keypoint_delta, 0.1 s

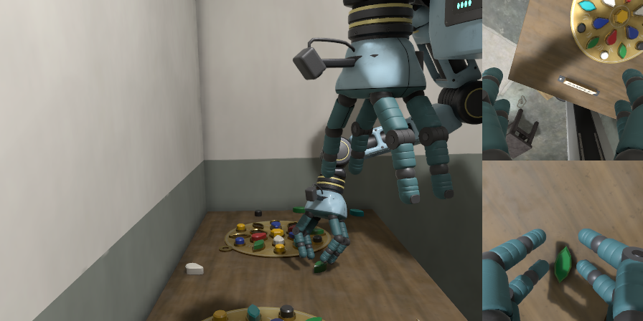R 147 334 830, -25 91 -34, -80 0 60, 30, tips 19 -24 131, 19 23 131, -19 23 131, -19 -23 131. L 138 85 421, 0 100 0, -33 0 94, 112, tips 19 66 131, 19 -66 131, -19 -66 131, -19 66 131. Base. Camera 374, -1 15 99, 100 4 0

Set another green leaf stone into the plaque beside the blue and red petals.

R500512499504501498496501504t500500500i500500500m500500500r500501499 L500500500500500500500500500 B500500500
